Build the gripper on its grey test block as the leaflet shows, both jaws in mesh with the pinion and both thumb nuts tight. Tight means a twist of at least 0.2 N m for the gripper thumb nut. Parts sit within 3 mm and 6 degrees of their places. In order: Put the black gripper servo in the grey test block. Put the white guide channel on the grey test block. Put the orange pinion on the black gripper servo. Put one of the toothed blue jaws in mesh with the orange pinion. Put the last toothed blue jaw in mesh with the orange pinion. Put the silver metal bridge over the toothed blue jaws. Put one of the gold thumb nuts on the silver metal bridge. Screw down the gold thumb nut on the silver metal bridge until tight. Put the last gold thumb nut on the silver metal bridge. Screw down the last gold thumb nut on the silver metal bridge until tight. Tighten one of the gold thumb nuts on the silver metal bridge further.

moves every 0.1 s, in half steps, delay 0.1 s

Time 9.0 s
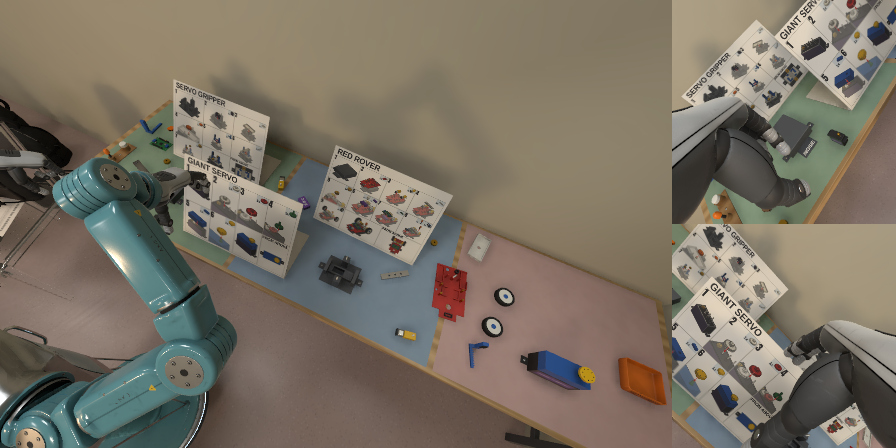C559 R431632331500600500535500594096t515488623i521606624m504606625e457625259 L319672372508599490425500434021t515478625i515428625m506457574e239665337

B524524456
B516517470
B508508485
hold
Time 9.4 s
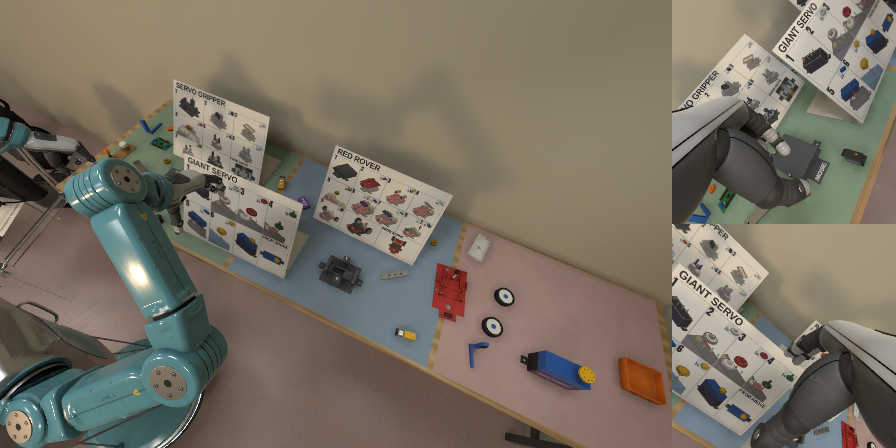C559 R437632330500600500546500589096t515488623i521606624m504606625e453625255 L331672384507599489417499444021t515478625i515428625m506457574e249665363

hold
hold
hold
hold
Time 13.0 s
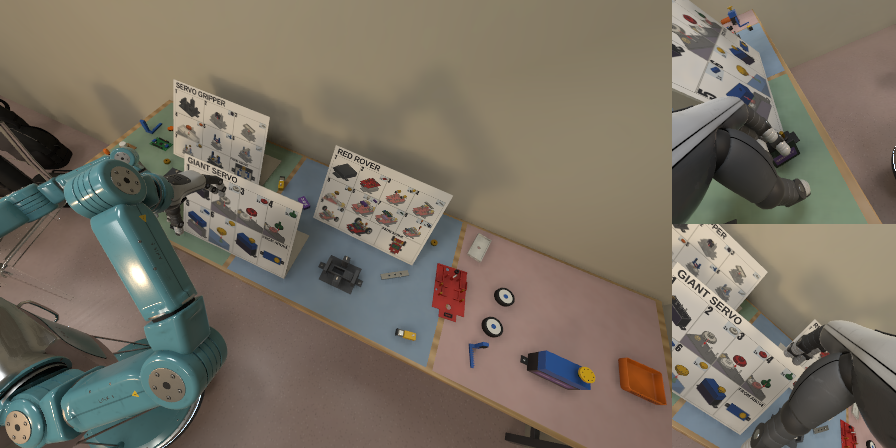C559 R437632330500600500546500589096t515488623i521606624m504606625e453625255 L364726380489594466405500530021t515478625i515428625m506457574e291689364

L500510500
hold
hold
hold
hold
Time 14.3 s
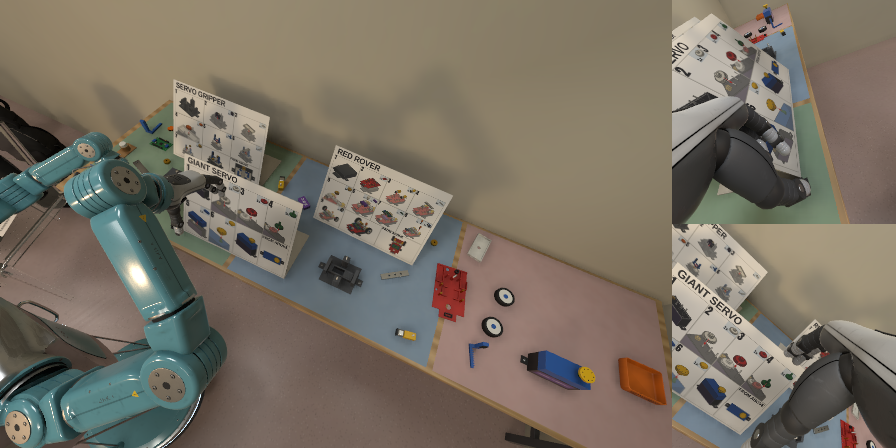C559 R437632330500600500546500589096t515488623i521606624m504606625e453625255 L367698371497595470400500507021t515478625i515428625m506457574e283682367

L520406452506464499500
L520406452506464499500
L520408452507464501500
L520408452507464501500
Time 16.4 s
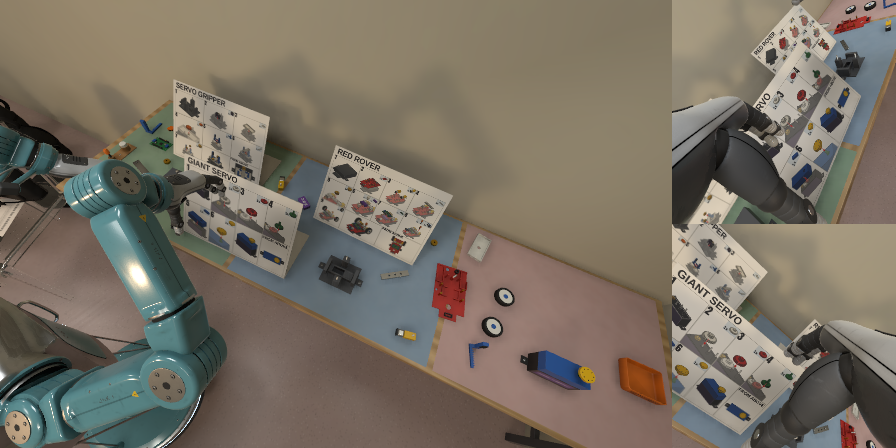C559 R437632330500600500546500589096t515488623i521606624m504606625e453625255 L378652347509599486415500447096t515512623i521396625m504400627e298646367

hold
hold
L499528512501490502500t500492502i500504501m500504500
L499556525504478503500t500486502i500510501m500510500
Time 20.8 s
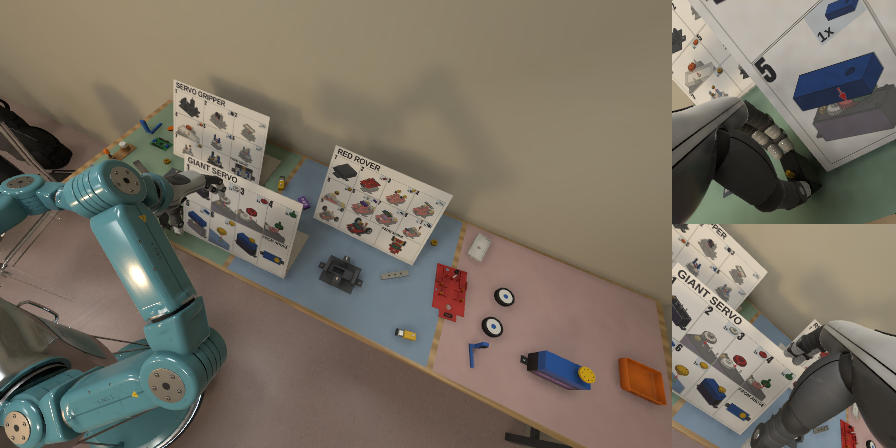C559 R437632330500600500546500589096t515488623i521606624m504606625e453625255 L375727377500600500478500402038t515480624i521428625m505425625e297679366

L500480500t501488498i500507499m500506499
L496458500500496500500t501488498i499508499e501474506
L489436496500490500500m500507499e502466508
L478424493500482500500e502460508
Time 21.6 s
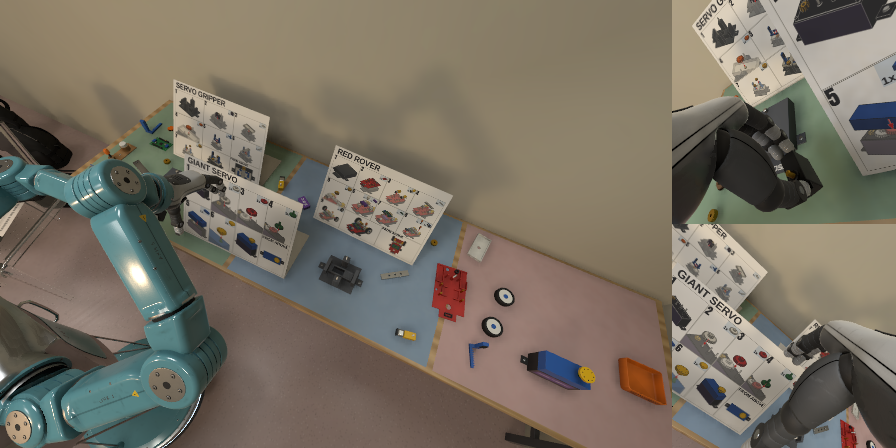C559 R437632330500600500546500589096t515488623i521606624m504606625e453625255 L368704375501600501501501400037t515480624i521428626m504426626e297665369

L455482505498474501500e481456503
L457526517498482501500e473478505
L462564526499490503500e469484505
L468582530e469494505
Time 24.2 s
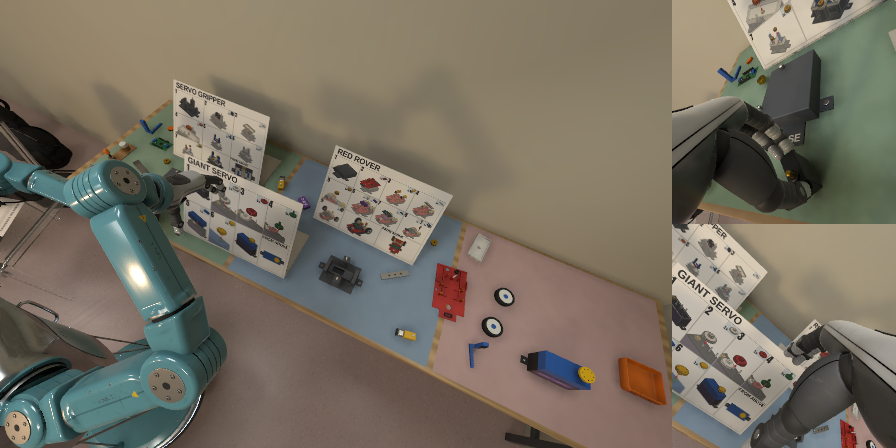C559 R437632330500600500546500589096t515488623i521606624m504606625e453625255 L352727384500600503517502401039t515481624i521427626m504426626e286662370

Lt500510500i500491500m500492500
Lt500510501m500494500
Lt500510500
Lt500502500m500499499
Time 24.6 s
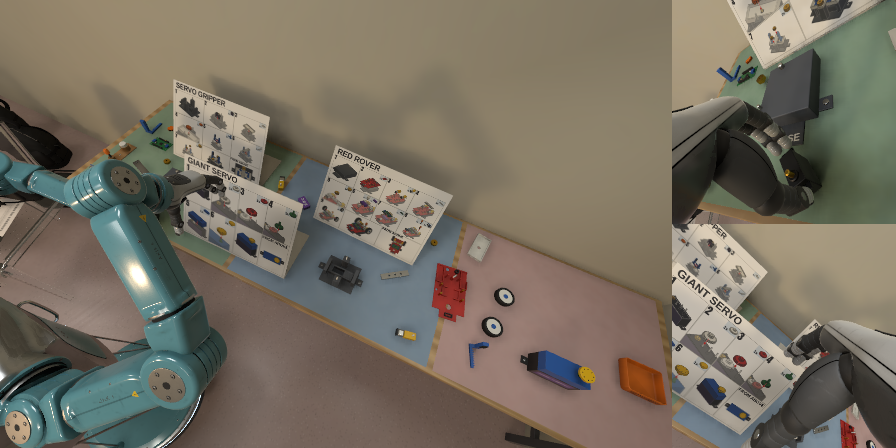C559 R437632330500600500546500589096t515488623i521606624m504606625e453625255 L352727384500600502517502401054t515488624i521420626m504418626e286662370

L500496500t500498500
L500488500
L500474500
L500460500e494474501
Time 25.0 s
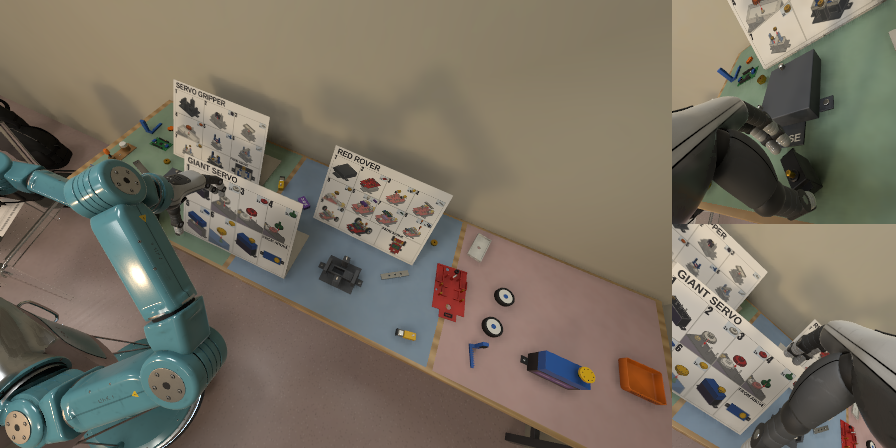C559 R437632330500600500546500589096t515488623i521606624m504606625e453625255 L352726384500600502517502401057t515490624i521418626m504418625e286662370

L500448500e496466500
L500442500e496466500
L500452500
L500476500
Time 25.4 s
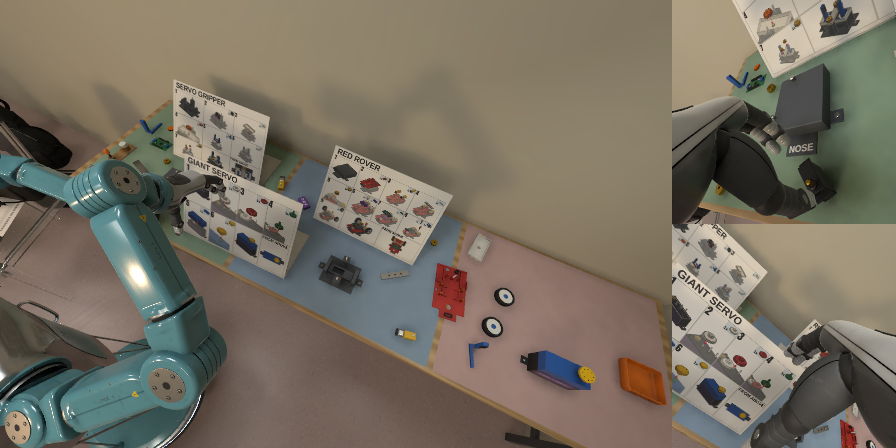C559 R437632330500600500546500589096t515488623i521606624m504606625e453626255 L352714384501600503517502401056t515489625i521418626m504417625e285655370

hold
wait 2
Lt500502500i500496500m500505499
Lt500509501i498489501m500521489
Lt500517500i496484500m501534471
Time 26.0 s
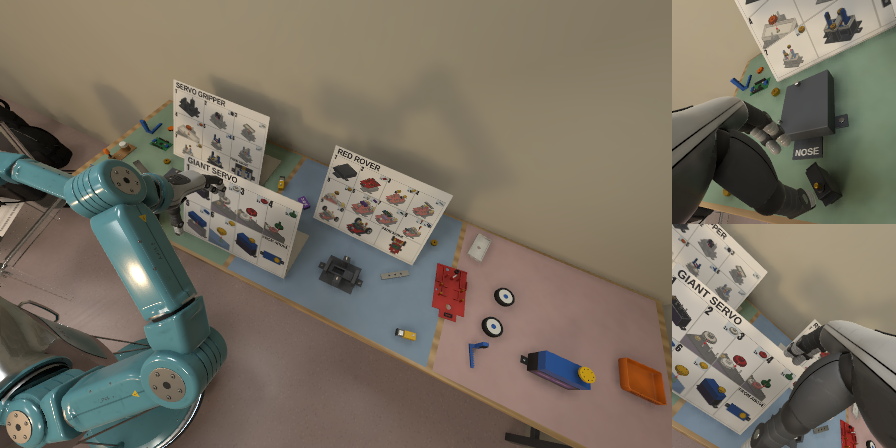C559 R437632330500600500546500589096t515488623i521606624m504606625e453626255 L352713384500600502517502401056t515489625i521417626m504418625e285654370

Lt500520499i495484499m502533455
Lt500515497i496487497m502519461
Lt500508498m501506477
hold
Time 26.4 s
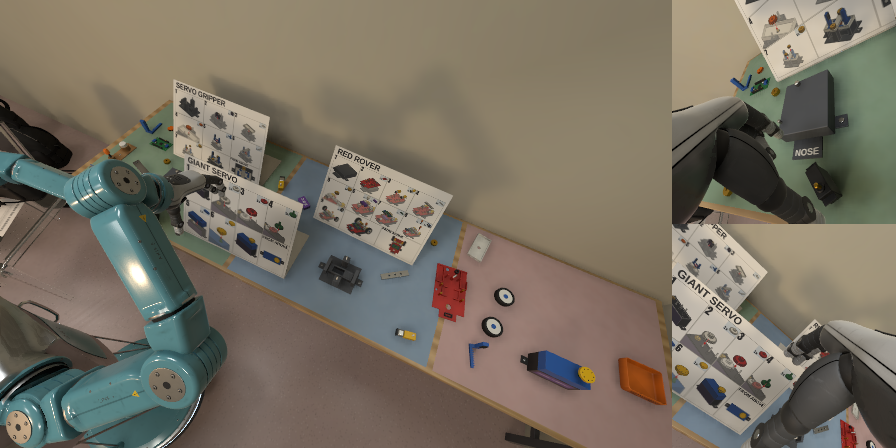C559 R437632330500600500546500589096t515488623i521606624m504606625e453626255 L352713384500600502517502401068t515510624i516397625m506456583e285654370

Li500497499
Lm500500499
Lt500497501i500501500
L500478500t500490501i500507501
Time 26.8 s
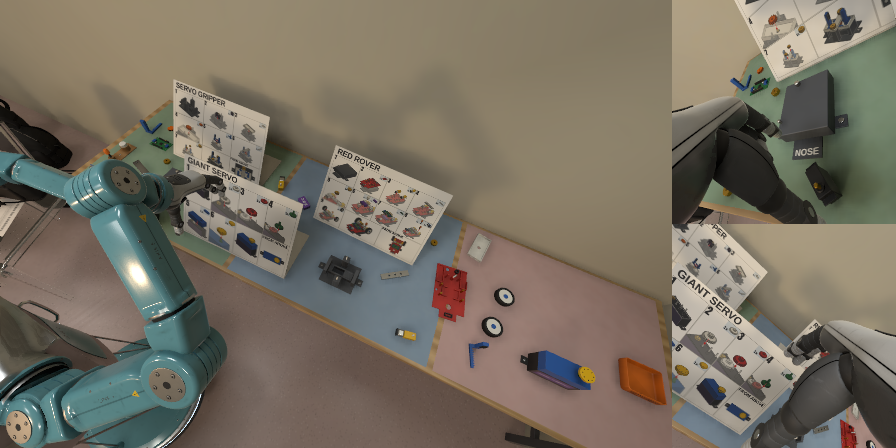C559 R437632330500600500546500589096t515488623i521606624m504606625e453626255 L352713384500600502517502401070t515512623i515397624m506457575e285654370

L500448500499502498500t500484501i500513501
L499432507498512496500
L497438515499526494500t500489500
L497450521501534493500t500488500i500506499
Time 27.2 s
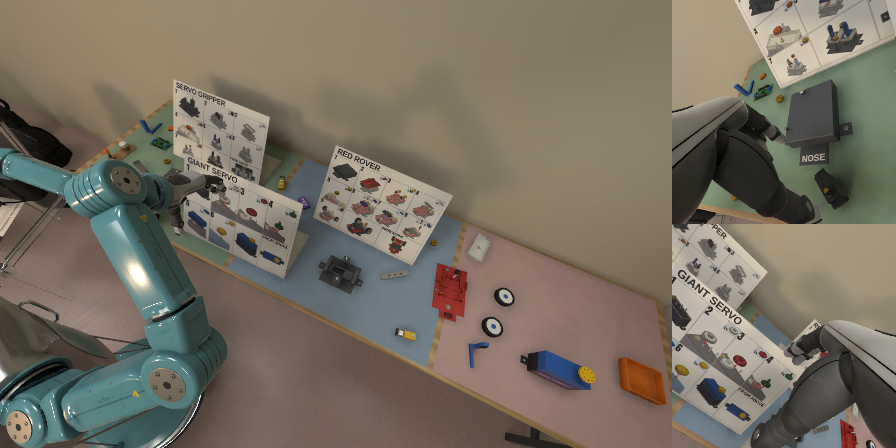C559 R437632330500600500546500589096t515488623i521606624m504606625e453626255 L353704384502600502513502401050t515498624i515410627m506457574e283650370

L498462523500536491500t500486500i500510499e448484495
L499474521498536492500t500488500i500511500
L499478521496536493500t500491500i500511500
L498480523496536493500t500498500i500504500
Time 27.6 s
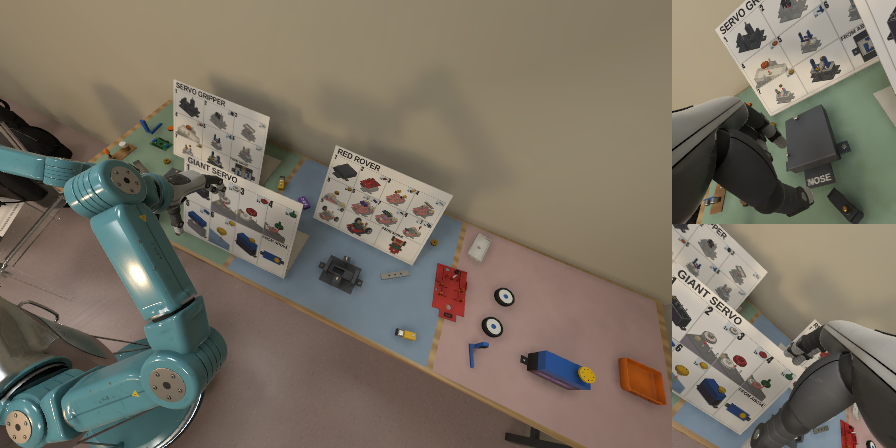C559 R437632330500600500546500589096t515488623i521606624m504606625e453626255 L352695389507600500487501401031t515484624i515419625m506457574e272647369

L498478523495536491500t501486497i501516497m500500497
L497480521495536491500t500499500i500504500m500499500
L497482521495536491500t501493499i501509499m500500499
L498486519496536493500t501483496i502518496m500500498
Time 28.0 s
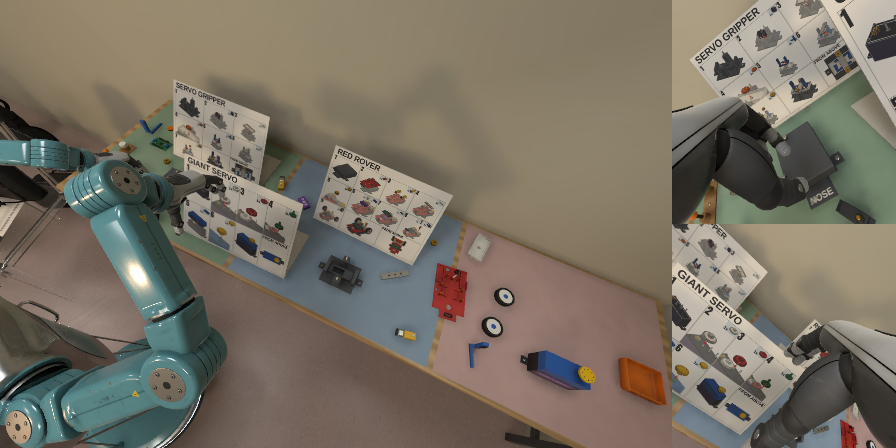C559 R437632330500600500546500589096t515488623i521606624m504606625e453626255 L352691393512599495461500408015t515474623i516432624m506456573e263649368

L498492514496538493500t500503501i499498501m500500501
L497502508495538494500
L497510504495536494500e485512497
L497518499495536494500e487514497
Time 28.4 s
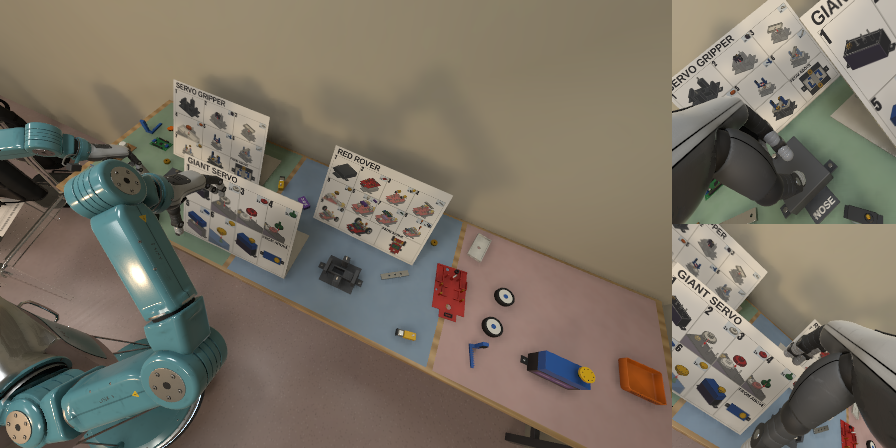C559 R437632330500600500546500589096t515488623i521606624m504606625e453626255 L352689396515598488438500422013t515473624i516433625m506456573e258652367

L496526493495536494500t500502500i500498500
L496536488494536492500
L495542482493536495500
L495550478492536497500
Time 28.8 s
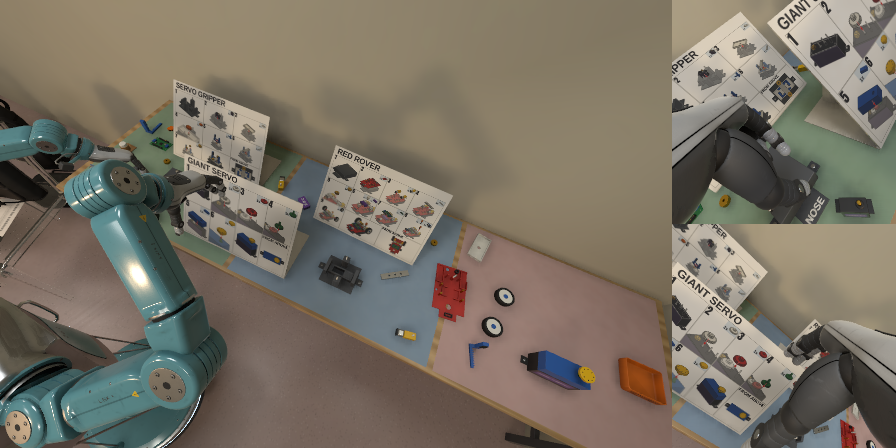C559 R437632330500600500546500589096t515488623i521606624m504606625e453625255 L351696394515596478417500444021t515479625i515428626m506456574e256658366

L497554472494538496500
L497556472493536495500
L495554473492534497500
L495546478493530499500
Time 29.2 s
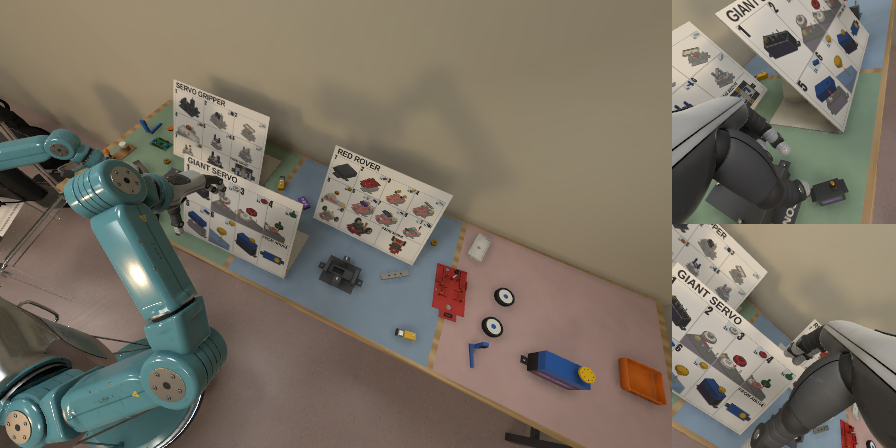C559 R437632330500600500546500589096t515488623i521606624m504606625e453625255 L350705389512595471406501465022t515479625i515428626m506456574e256664366

L498536483495524498500
L499522489497514499500
L500510496
hold
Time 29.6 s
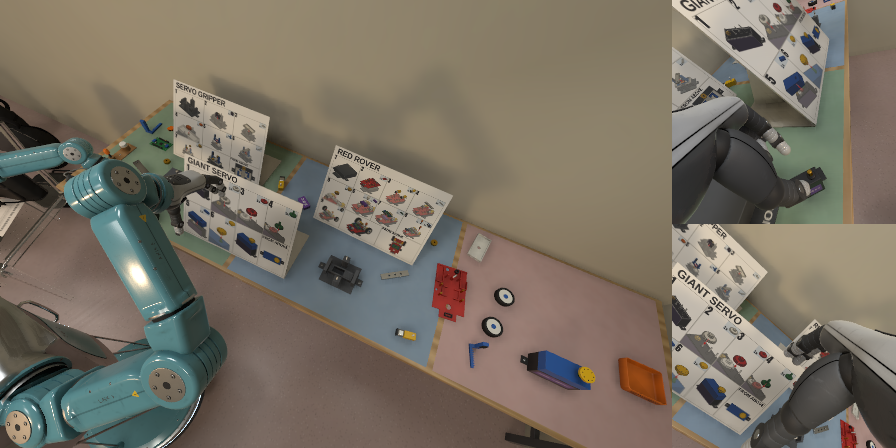C559 R437632330500600500546500589096t515488623i521606624m504606625e453625255 L350713385507594466402501482022t515479625i515428626m506456574e258669367

hold
L500504500
L508528503e510504502
L513552504498500501500
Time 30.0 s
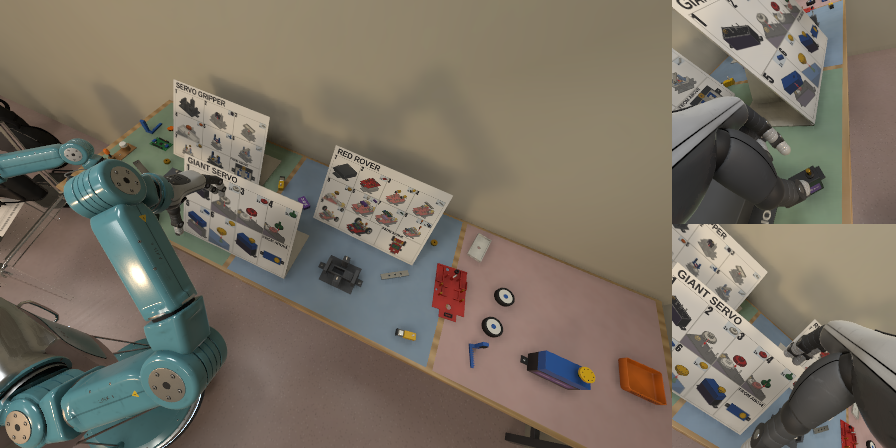C559 R437632330500600500546500589096t515488623i521606624m504606625e453625255 L350714385507594466402500482022t515479625i515428626m506456574e258669367

L511558504
L505552502
L503538501
L500524500
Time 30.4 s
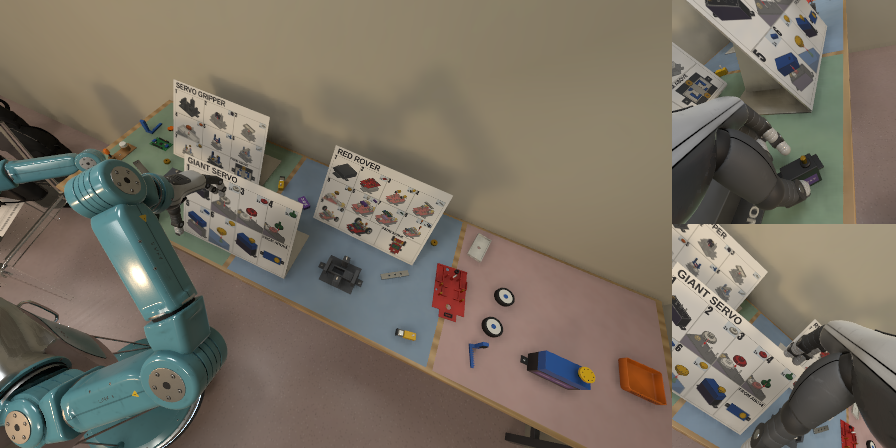C559 R437632330500600500546500589096t515488623i521606624m504606625e453625255 L352726385506593465402500482022t515479625i515428626m506456574e262674367

L500512500
hold
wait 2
Lt500494500i500506500
hold
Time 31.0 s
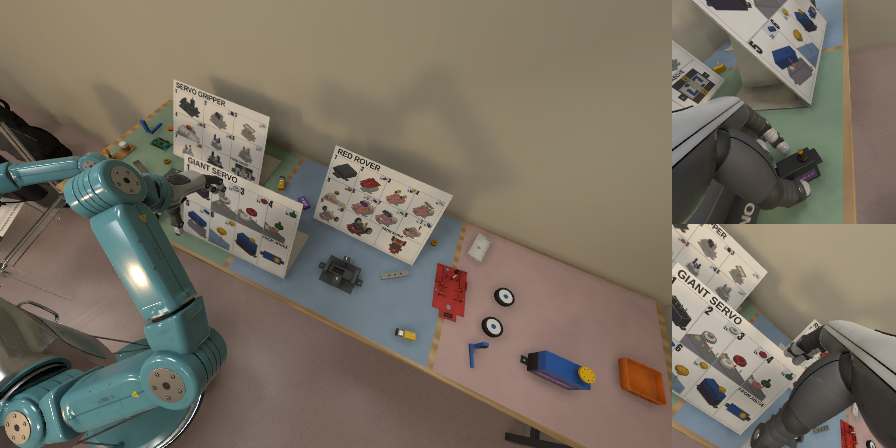C559 R437632330500600500546500589096t515488623i521606624m504606625e453625255 L352728385506593465402500482022t515479625i515428626m506456574e262675367

Lt500494500i500506500
Lt500495500i500507500
Lt500496500i500506500
Lt500496500i500507500
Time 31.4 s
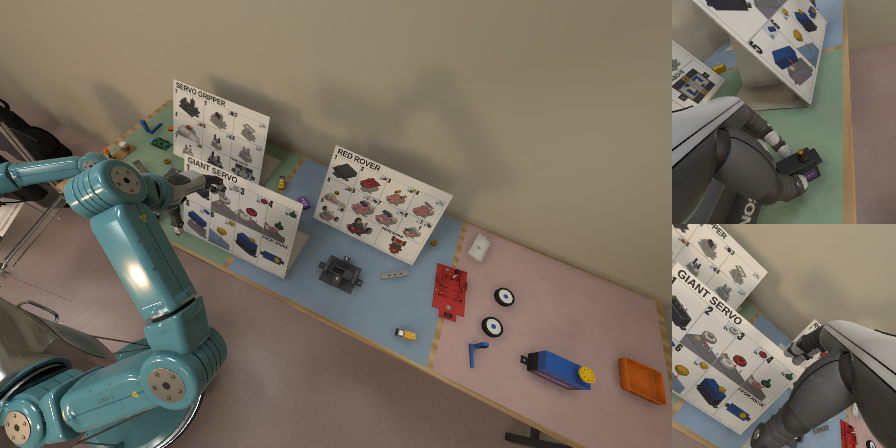C559 R437632330500600500546500589096t515488623i521606624m504606625e453625255 L352728385506593465402500482012t515472625i515434626m506456574e262675367

Lt500496500i501507500
Lt500498499i501504499
Lt500494498i501507497m500500498
Lt500492498i501508497m500500497
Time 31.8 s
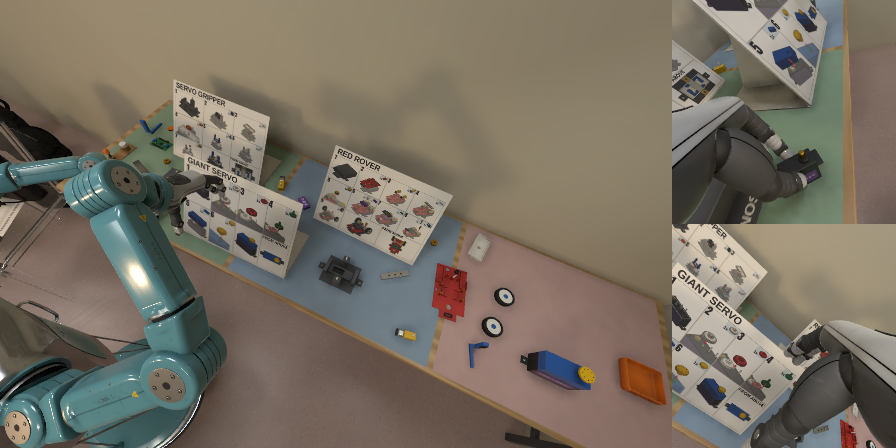C559 R437632330500600500546500589096t515488623i521606624m504606625e453625255 L352728385507593465402500482008t515471625i516439626m506456574e262675367

Lt501490498i501508498
Li501508498m500500497
Lm500500497
Lt501492498i501509497m500500497
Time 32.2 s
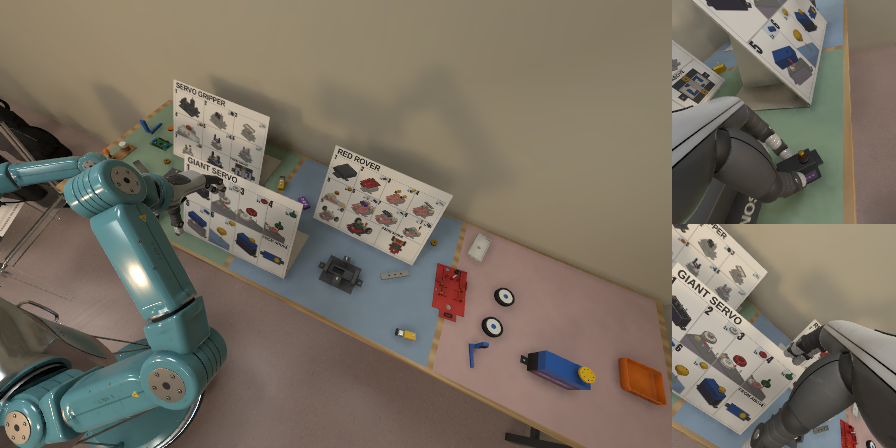C559 R437632330500600500546500589096t515488623i521606624m504606625e453625255 L352728385506593465402500482007t515470625i516439626m506456571e262675367

hold
L500492500m500500497
L500476500
L504456498500498500500
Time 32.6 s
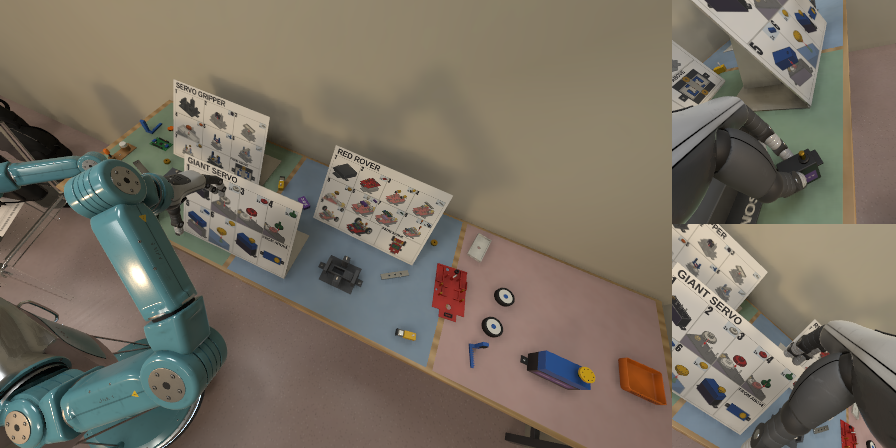C559 R437632330500600500546500589096t515488623i521606624m504606625e453625255 L352727385506593465402500482007t515470625i515440626m506456568e262675367

L512438496500494500500m500500497
L525424492500486500500e502458508
L540416486500478500500e509450509
L552416483500472500500
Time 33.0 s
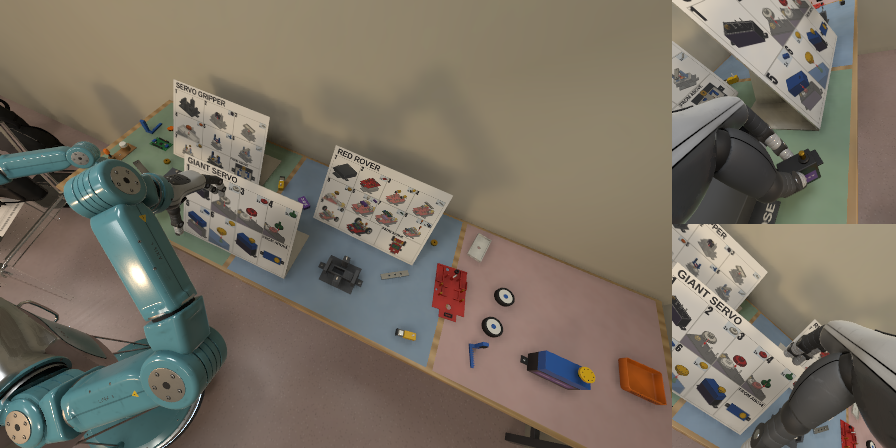C559 R437632330500600500546500589096t515488623i521606624m504606625e453626255 L357711384510593466404500472007t515470625i515440626m506456564e262666368

L559418479500468500500
L561420478500466500500
L562422477500466500500
L563422479500466500500
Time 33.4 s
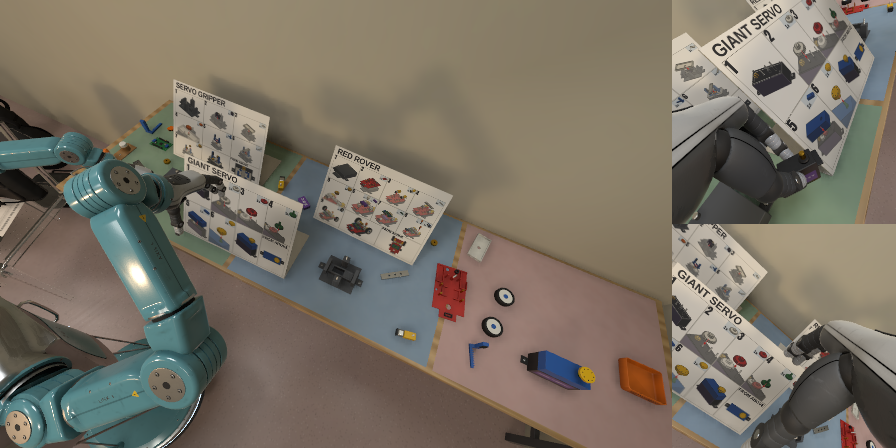C559 R437632330500600500546500589096t515488623i521606624m504606625e453625255 L368695380516594469412500453007t515470625i515440626m506456564e267659369

L563422479500466500500e553438498
L559428479500468500500
L551436481499470498500
L537456488499478498500
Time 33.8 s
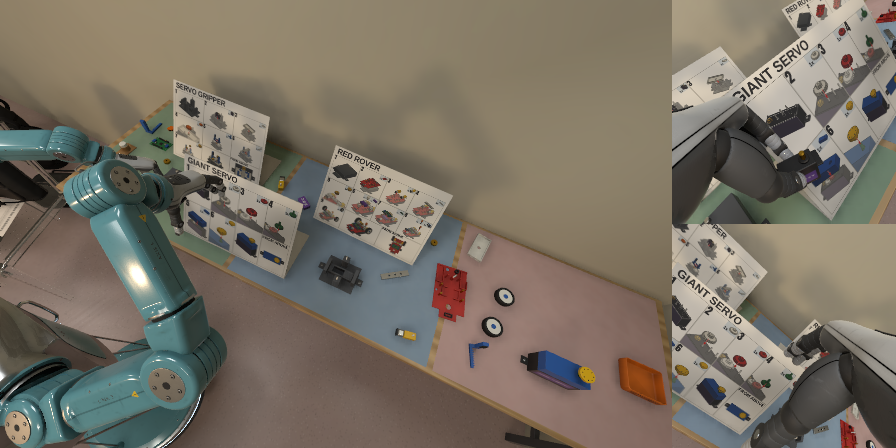C559 R437632330500600500546500589096t515488623i521606624m504606625e453625255 L382680376523594474426499433007t515470625i515440626m506456564e278646369

L517478494
hold
L498500501
hold
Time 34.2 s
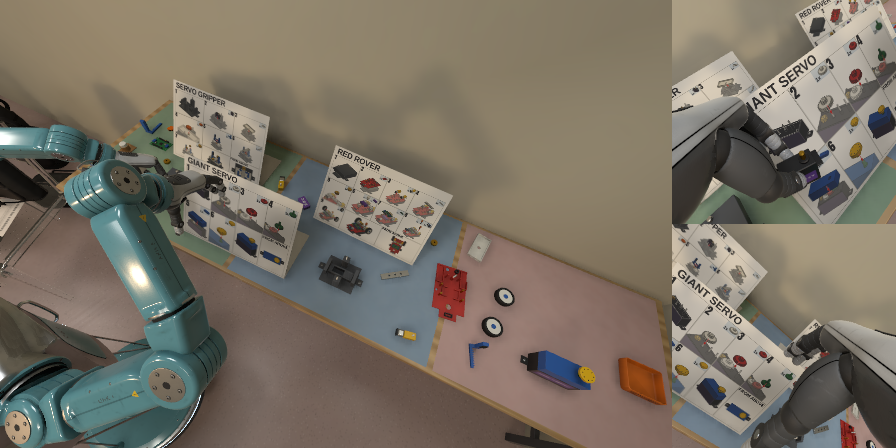C559 R437632330500600500546500589096t515488623i521606624m504606625e453625255 L385675375525593475431500428007t515470625i515440626m506456564e283642368

B500497499
B503490496
B506479491
B509468486
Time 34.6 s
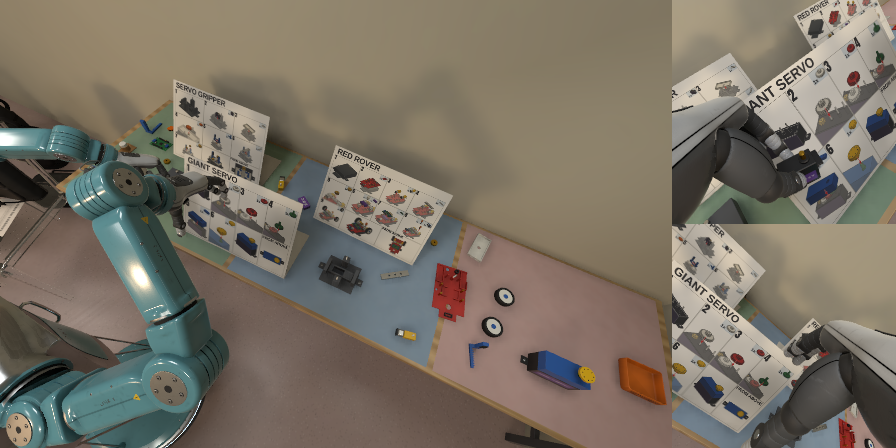C559 R440631328500600500547500588096t515488623i521606624m504606625e455625254 L388675374526593475430500429007t515470625i515440626m506456564e285642368

L505500497501500502500 B511458482
B513450478
L502500499 B515444475
B516440474
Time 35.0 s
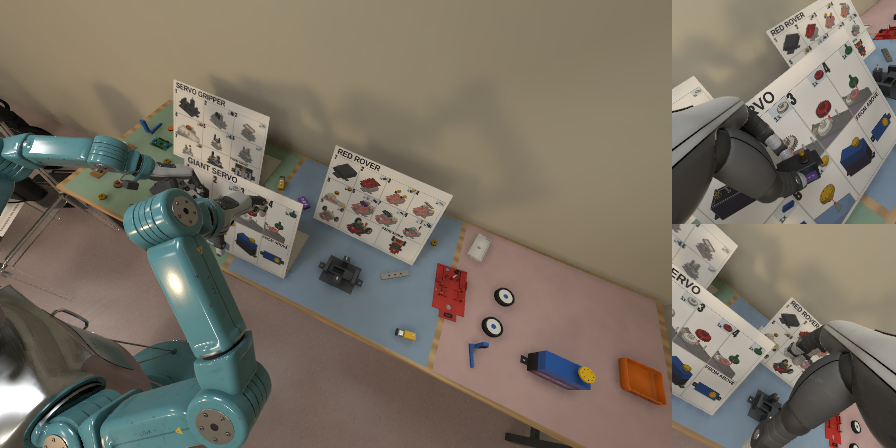C559 R465632317500600500552500586096t515488623i521606624m504606625e473625243 L416675365524594474426500433007t515470625i515440626m506456564e310642366

B516438473
B516438473
B516440473
B515443475
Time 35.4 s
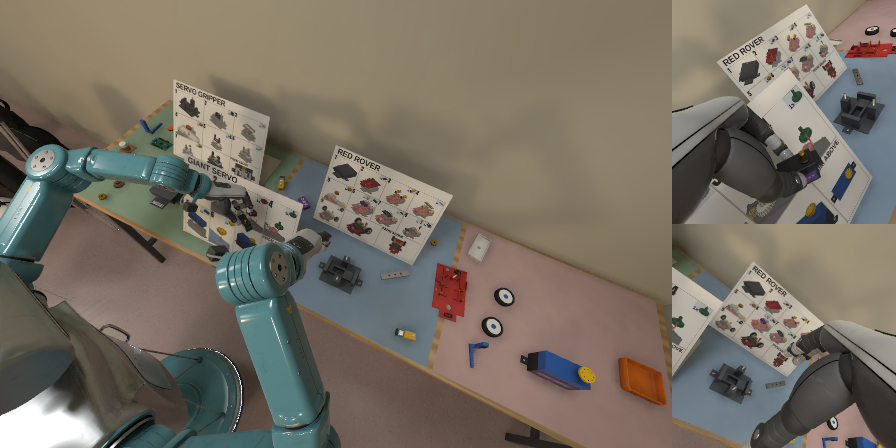C559 R499632298500600500559500581096t515488623i521606624m504606625e500625224 L454676350521594472420500439007t515470625i515440626m506456564e347642360

B514449477
B512456480
B509465484
B507475489
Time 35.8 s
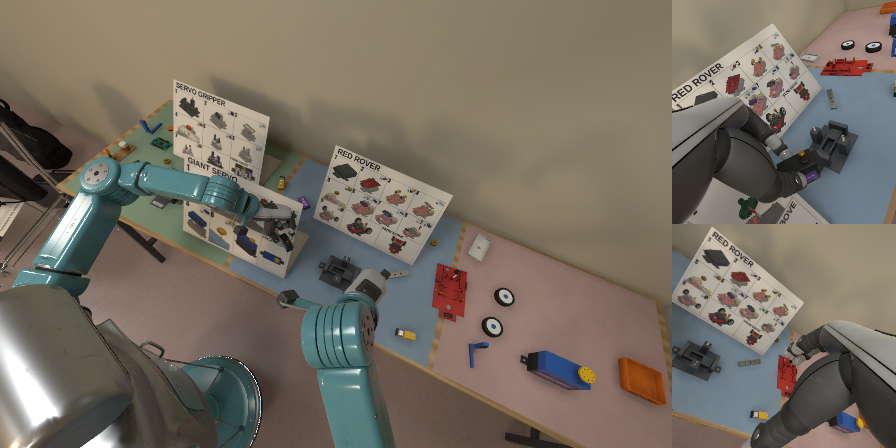C559 R526632279500600500564500576096t515488623i521606624m504606625e524625203 L485676335519594470416499445007t515470625i515440626m506456564e384642351

B504486494
hold
hold
hold
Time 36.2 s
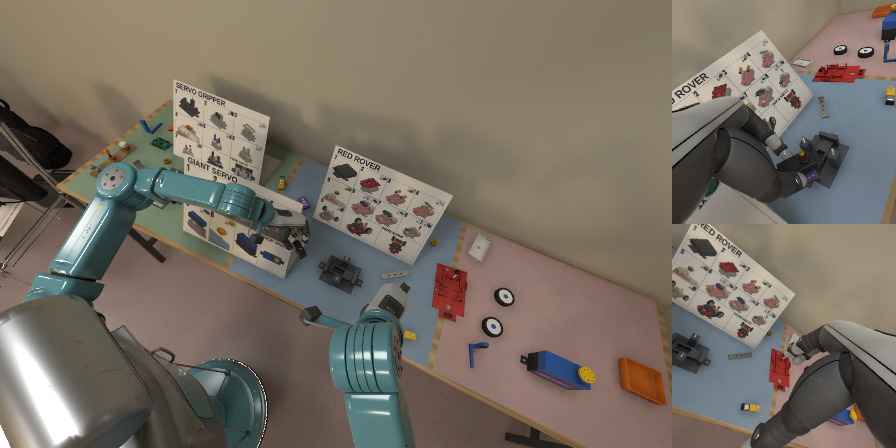C559 R530632276500600500565500576096t515488623i521606624m504606625e528625199 L489676332519594470416500446007t515470625i515440626m506456564e389642350

hold
hold
hold
hold
L521520503500488500500
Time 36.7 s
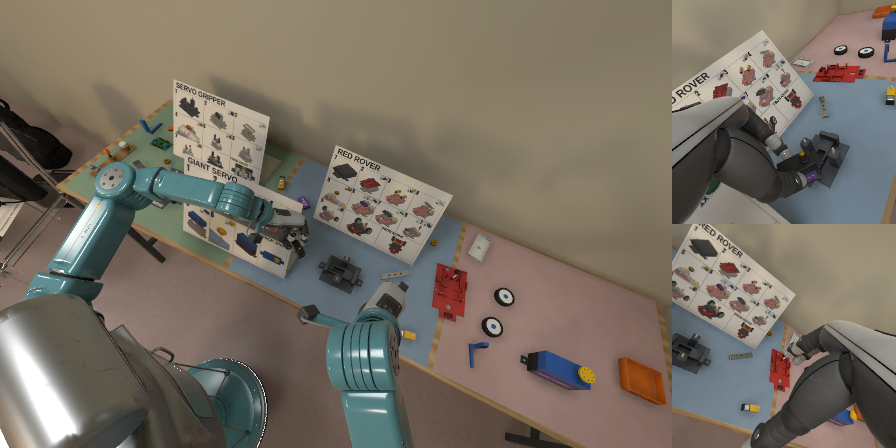C559 R529632276500600500565500576096t515488623i521606624m504606625e527625200 L489676333519594470416500446007t515470625i515440626m506456564e388642350

L545540504500476500500
L564554506500468500500
L571560507502464499500
L573566508502462499500
